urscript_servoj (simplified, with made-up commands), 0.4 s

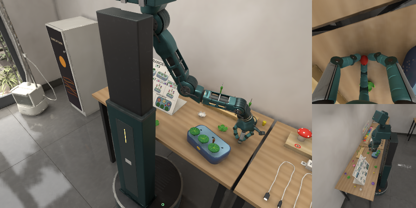R joints 75 25 62 20 -51 147, 234 -476 19, 0 0 -100, -64 77 0, 21, tips 0 -18 152, 17 10 152, -15 9 153. Torso joints 759. Base. Camera -672 -555 845, 64 47 -61, 60 -80 1
servoj([1.3157, 0.4371, 1.0778, 0.3510, -0.8973, 2.5730])
rq_move(219)
set_thumb([0.000, -0.018, 0.152])
set_index([0.017, 0.010, 0.152])
set_middle([-0.015, 0.009, 0.153])
set_torso([0.759])
set_base([0.000, 0.000, 0.0000])

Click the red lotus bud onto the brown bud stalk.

servoj([1.3211, 0.4221, 1.1558, 0.3387, -0.9586, 2.5932])
rq_move(223)
set_thumb([0.000, -0.020, 0.152])
set_index([0.012, 0.007, 0.153])
set_middle([-0.016, 0.009, 0.153])
set_base([0.000, 0.000, -0.0003])
